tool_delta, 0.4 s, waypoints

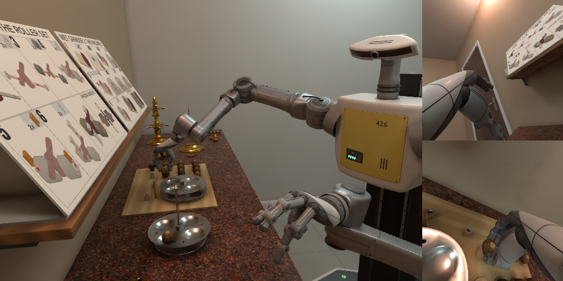R -234 479 1269, 0 100 0, -97 0 25, 28, tips 15 27 134, 26 71 135, 7 71 135, -11 45 62. L 90 321 465, -76 46 -45, 27 87 41, 104, tips 9 10 133, 25 -111 135, 7 -113 136, -11 -44 71. Base. Camera 558, -1 27 96, 100 5 0

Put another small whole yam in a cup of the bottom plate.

R581446466501499489485t501512497i499493499m500496499r500502498 L500500500t500500500i501498499m500501500r500500500 B500500500
